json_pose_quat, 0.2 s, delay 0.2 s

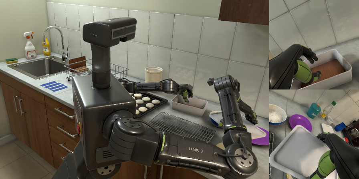R 557 -123 1073, 1 -1 -100, 100 -5 1, 96, tips 16 -26 115, 22 119 115, 4 120 118, -12 119 115, -28 112 97. L 623 297 990, 50 3 -87, -67 -62 -41, 31, tips 15 -24 124, 24 -70 125, 6 -70 126, -10 -40 66, -21 -39 59. Base. Camera -145 -723 1575, 35 85 -40, 93 -36 3
{"right": {"position": [0.557, -0.123, 1.073], "rotation": [0.004, 0.726, 0.688, -0.001], "gripper": 0.096, "thumb": [0.016, -0.026, 0.115], "index": [0.022, 0.119, 0.115], "middle": [0.004, 0.120, 0.118], "ring": [-0.012, 0.119, 0.115], "little": [-0.028, 0.112, 0.097]}, "left": {"position": [0.623, 0.297, 0.990], "rotation": [0.126, -0.870, 0.420, -0.226], "gripper": 0.031, "thumb": [0.015, -0.024, 0.124], "index": [0.024, -0.070, 0.125], "middle": [0.006, -0.070, 0.126], "ring": [-0.010, -0.040, 0.066], "little": [-0.021, -0.039, 0.059]}, "base": [0.000, 0.000, 0.000]}

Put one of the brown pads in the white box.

{"right": {"thumb": [0.013, -0.023, 0.116], "index": [0.022, 0.110, 0.119], "middle": [0.005, 0.114, 0.119], "ring": [-0.011, 0.112, 0.118]}, "left": {"position": [0.618, 0.293, 1.032], "rotation": [0.120, -0.872, 0.419, -0.222], "index": [0.024, -0.070, 0.126]}}
